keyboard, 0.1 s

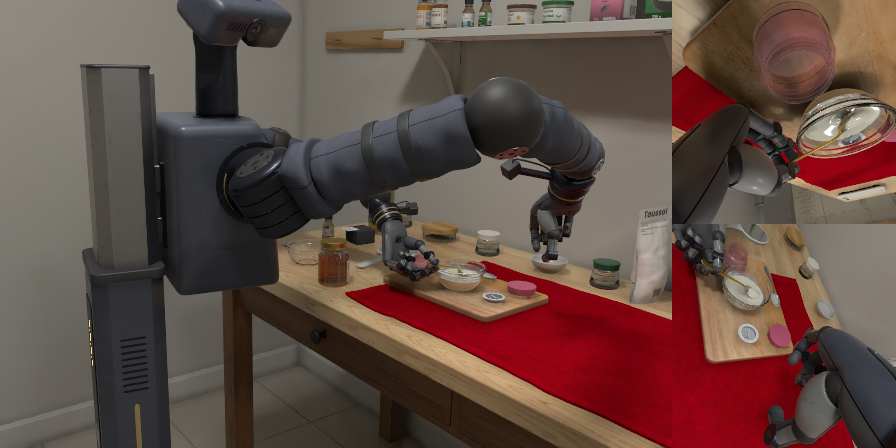R 372 323 1124, 0 100 0, 5 0 100, 34, tips 16 13 110, 15 81 110, 6 44 74, -10 40 66, -22 39 60. L 204 394 1291, 62 7 -78, 19 -98 7, 0, tips 16 -38 124, 23 -49 123, 5 -49 122, -10 -40 66, -21 -39 60. Base. Camera 1230, 0 23 97, 100 -2 0

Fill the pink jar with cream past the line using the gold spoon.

R> x1 L> a2 s1 i2 l3
